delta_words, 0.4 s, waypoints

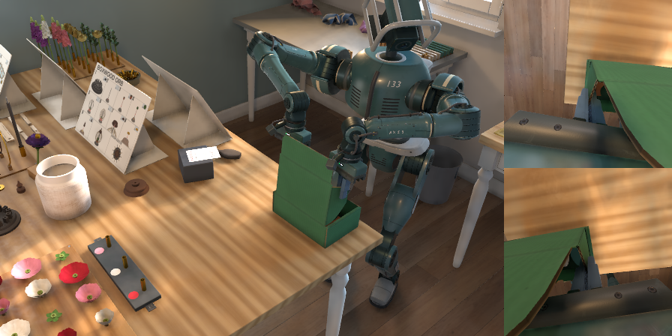R 121 927 1362, -6 100 -6, -69 0 72, 2. L 263 925 1192, -6 100 -5, -54 1 84, 2. Base. Camera 1109, 0 57 82, 100 0 0

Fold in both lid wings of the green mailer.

R right 18 down 7 near 9 tipnear 4 cw 14 tipleft 2 close 2 L left 5 down 6 away 20 tipnear 1 ccw 14 tipleft 5 close 1 B500500500
